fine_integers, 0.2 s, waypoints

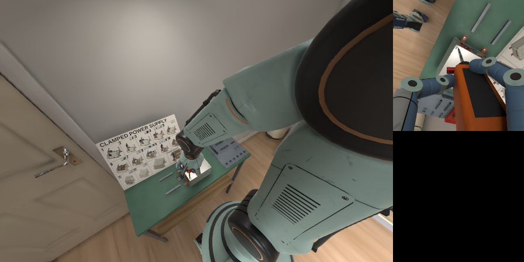R 283 20 223, 13 -5 -99, 99 0 13, 32, tips 0 -12 142, 34 5 144, -15 21 146. Base. Camera 34 165 769, 56 -39 -73, -57 -82 0
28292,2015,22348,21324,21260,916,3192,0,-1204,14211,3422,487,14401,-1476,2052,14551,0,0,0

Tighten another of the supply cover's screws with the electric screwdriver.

28232,1888,21759,21321,21242,764,1697,0,998,12784,-863,-503,12271,1640,-925,11754,-3,-9,0
